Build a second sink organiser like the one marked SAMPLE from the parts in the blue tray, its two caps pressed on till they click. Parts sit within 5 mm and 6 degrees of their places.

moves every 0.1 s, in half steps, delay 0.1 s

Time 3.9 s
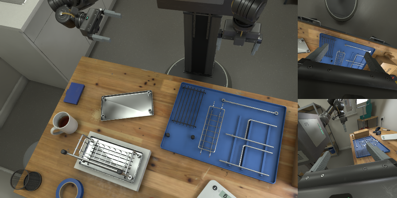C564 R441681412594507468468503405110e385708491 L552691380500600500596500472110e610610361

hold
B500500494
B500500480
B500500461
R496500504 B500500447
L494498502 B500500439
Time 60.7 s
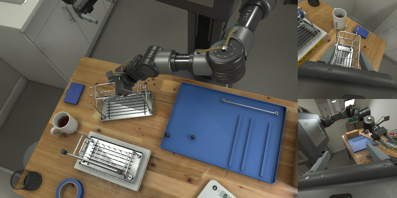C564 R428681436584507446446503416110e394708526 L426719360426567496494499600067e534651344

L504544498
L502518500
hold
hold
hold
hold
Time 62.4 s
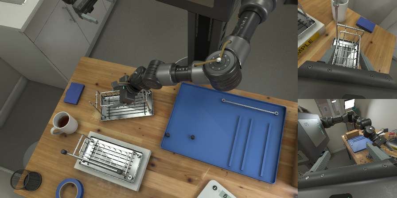C564 R429681436584507446446503416110e394708526 L426734359426567496494500600067e533664344

L500502500
hold
L500502500500500500513
hold
hold
L500500500
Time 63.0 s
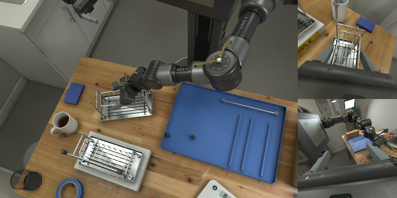C564 R429681436584507446446503416110e394708526 L426734359426567496494500600080e533664344

hold
hold
L502472500
L502442498
L510406496500500498500e516426494
L528394492e526410490
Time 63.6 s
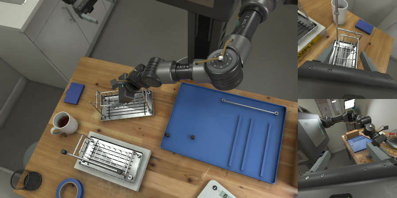C564 R429681436584507446446503416110e394708526 L426728359426567496494500600080e534661343

L560400483500502496500e556412479
L594424477500504494500e582432471
L622454472500506492500
L634476474500508492500
L640496478502510494500
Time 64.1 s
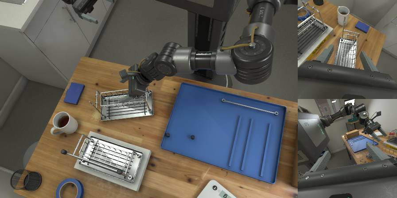C564 R429681436584507446446503416110e394708526 L445709355428570497497501600080e549643338

L640508480502512494500
L640518484500512496500e636506484
L640522486500512496500
L640528490500510496500
L640532490502512496500
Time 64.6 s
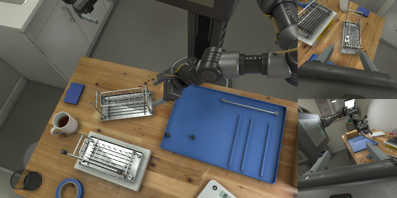C564 R429681436584507446446503416110e394708526 L478711351431572504506501600080e581643333

L638536492500512498500
L638536492500512498500e640528532
L636540494500512498500e635526542
L636540496502512498500e631526552
L636544498502512498500
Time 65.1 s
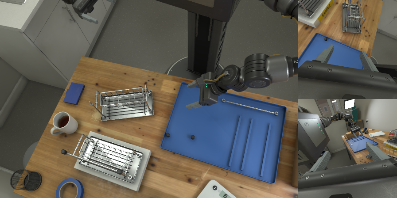C564 R429681436584507446446503416110e394708526 L511720349433573510515501599080e615650339

L634544498500512498500
L634548498500512498500
L634548496500512500500
L632548498502512500500
L630548500502512500500
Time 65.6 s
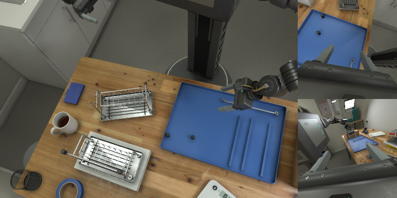C564 R429681436584507446446503416110e394708526 L543730349434573516525500597080e643657356

L626550500500512498500
L618550500500512498500
L592544501500510500500
L564538503
L532524502500504500500
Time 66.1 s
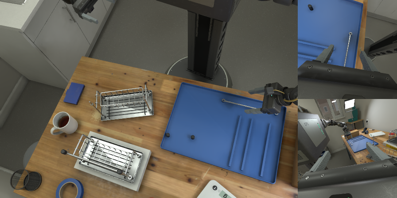C564 R429681436584507446446503416110e394708526 L570741349435573523533500594080e657662372

L512510500
hold
hold
hold
L498504502500500500460
L496510502500500500460
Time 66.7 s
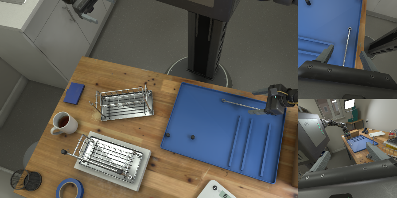C564 R429681436584507446446503416110e394708526 L573743349436573523534500594080e658662373

L494516502500500498460
L494522500500498498464
L490534504
L486544506
L486542504
